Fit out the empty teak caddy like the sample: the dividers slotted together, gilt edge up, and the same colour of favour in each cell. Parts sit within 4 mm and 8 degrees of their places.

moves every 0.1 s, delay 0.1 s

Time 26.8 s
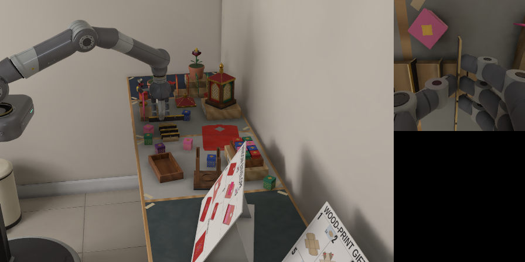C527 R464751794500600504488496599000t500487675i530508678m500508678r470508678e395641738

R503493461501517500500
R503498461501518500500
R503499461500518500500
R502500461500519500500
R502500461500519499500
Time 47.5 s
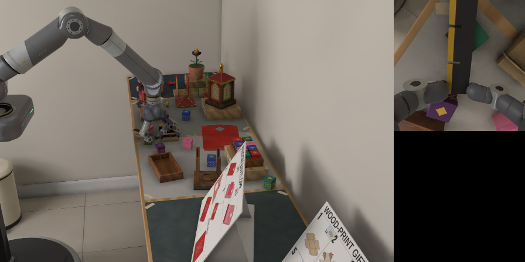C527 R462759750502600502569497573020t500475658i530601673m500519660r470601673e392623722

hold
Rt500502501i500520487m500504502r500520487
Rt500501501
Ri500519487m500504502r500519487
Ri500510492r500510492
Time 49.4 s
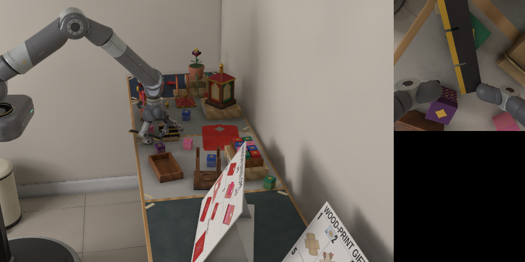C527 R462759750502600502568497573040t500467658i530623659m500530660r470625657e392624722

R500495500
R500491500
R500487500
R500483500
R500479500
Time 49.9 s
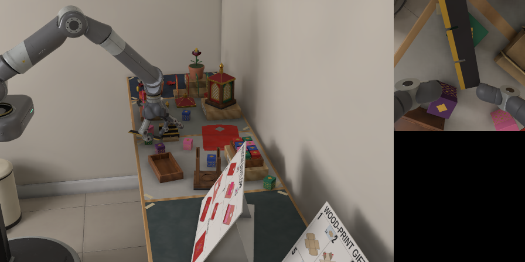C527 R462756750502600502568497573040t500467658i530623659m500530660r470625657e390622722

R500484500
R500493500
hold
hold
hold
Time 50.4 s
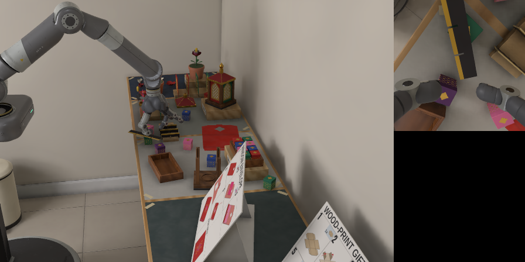C527 R462749750502600502568497573040t500467658i530623659m500530660r470625657e388618721

Rt500497503i500501499m500503503r500498502
Rt500484514i500492506m500517513r500489508
Rt500462520i500480513m500539519r500482513
Rt500451515i500479514m500549514r500473517
Rt500460506i500479510m500541504r500476513
Ri500489504m500522499
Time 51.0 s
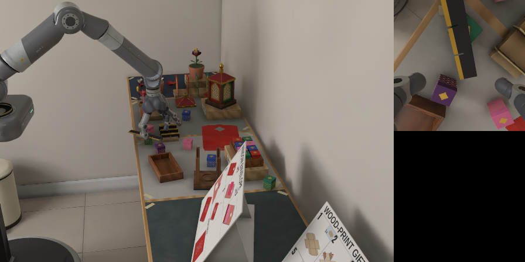C527 R462749750502600502568497573125t500427679i530598676m500575680r470603672e388618721

Rt500487497m500509498
Rt500493498m500503500
Rt500496499i500499500m500499500r500498501
R500498500t500507499i500491499m500490500r500490500
R500495500t500511500i500488500m500488500r500487500
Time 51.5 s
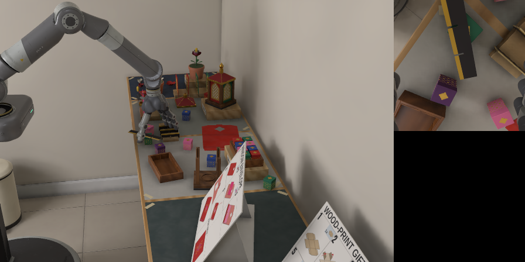C527 R462749750502600502568497573152t500408676i530589678m500589678r470590678e388618721

R500493500t500511499i500489499m500489499r500489499
R499492500t500508500i500489500m500489500r500489500
R499490500t500507500i500489500m500488500r500488500
R499489500t500507500i500488500m500488500r500487500
R499488500t500507499i500489500m500488500r500488500
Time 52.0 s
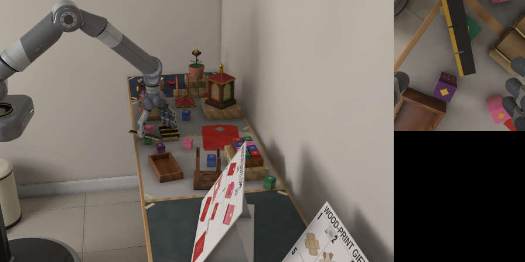C527 R462745750502600503568497573122t500423677i530570678m500569678r470569678e386615720

R498488500501499499500t500507499i500488500m500488500r500488500
R497487500502499498500t500508499i500488500m500488500r500488500
R496488500503498497500t500509500i500488500m500488500r500488500
R497489500503498497500t500510500i500488500m500488500r500488500
R497490499503498497500t500511500i500488500m500488500r500488500
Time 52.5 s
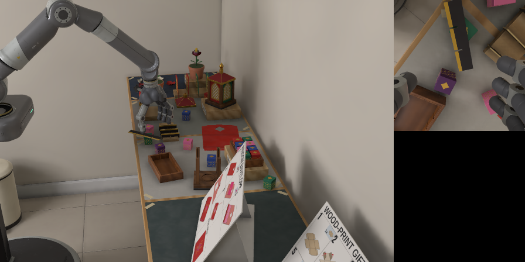C527 R460739750505600506567492574096t500433676i530554678m500553678r470553678e383611718

R497491500504497497500t500511500i500488500m500488500r500488500
R495492500504497497500t500511500i500488500m500488500r500488500
R495491499504498497500t500510500i500488500m500488500r500488500
R495491501504498497500t500512500i500488500m500488500r500488500
R495492500504498497500t500512500i500488500m500488500r500488500
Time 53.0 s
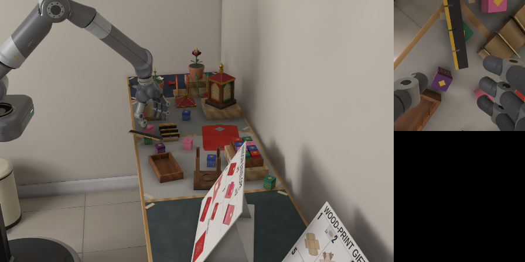C527 R458734750511599513563483576064t500448676i530536678m500535678r470535678e378605713

R494493500504498497500t500512500i500488500m500488500r500488500
R493493500504497497500t500512500i500493500m500495500r500495500
R493493501505497497500t500512500i500494500m500495500r500495500
R493494501505498497500t500513500i500496500m500497500r500496500
R492495501504498497500t500513500
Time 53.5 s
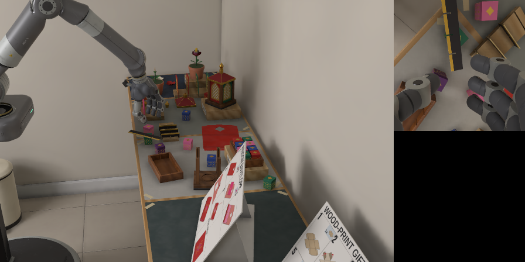C527 R455729751516596521558473577034t500464676i530522678m500522678r470522678e374600706

R491496501504497497500t500502500r500499500
R491496501504497497500t500503499i500497499m500497499r500497499
R492496500504498497500t500505500i500499500m500499500r500499500
R491497501505498497500t500504500i500499500
R491498502505497498500t500505498i500498499m500498499r500498499
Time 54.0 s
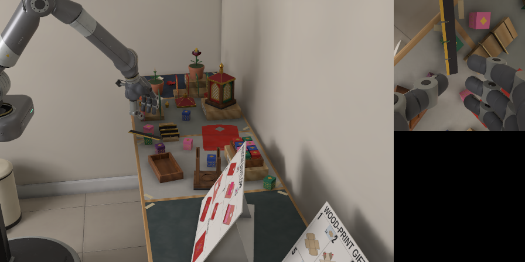C527 R450727751521593530552464577021t500474676i530518678m500518678r470518678e369596700

R491498501505497498500t500503500i500501500m500501500r500501500
R491498501505498497500t500502500i500499500m500499500r500499500
R490499501504498497500t500504499i500499500m500499500r500499500
R490500501504497498500t500499500i500501500m500501500r500501500
R491500501505497498500t500500501
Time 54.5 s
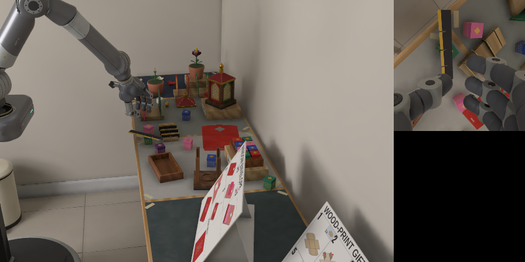C527 R445726752524589539546455576015t500479675i530517678m500517678r470517678e367595691

R491500501505498498500t500499501
R491500501504498497500
R492500501504498498500
R493500501504498499500
R494500500503498499500
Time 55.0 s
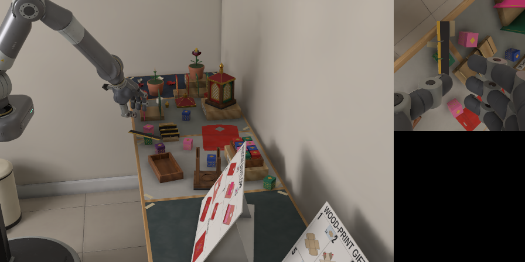C527 R440726753526585547541447574017t500479676i530518678m500519678r470518678e367596681

R494500501502499499500
R495500501
R495501501501500499500
R496500501501499499500
R497500500
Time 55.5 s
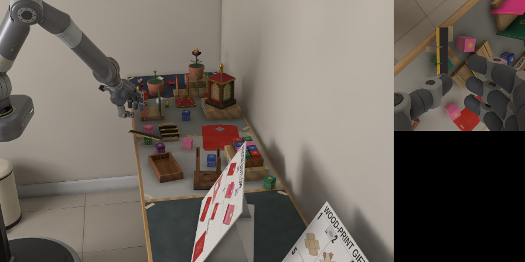C527 R437726754527582550539443573017t500479676i530518678m500519678r470518678e366597675

R498501500
R499502501
hold
hold
R500502500501500500500
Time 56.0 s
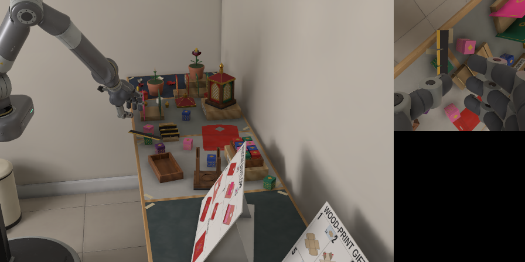C527 R436726754527582551538443573017t500479676i530518678m500519678r470518678e367598674

R501510501504500498500
R502518502507500496500
R501521501509500495500
R500520500510500495500
R500519500510500495500
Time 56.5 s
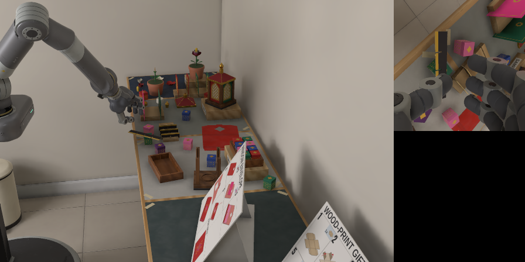C527 R437733755530576558535435567017t500479676i530519678m500519678r470519678e374610660

R501519499510500494500
R501519499510500494500
R500519499510500494500
R499520500511500494500e496570462
R499521500511501495500e491569466
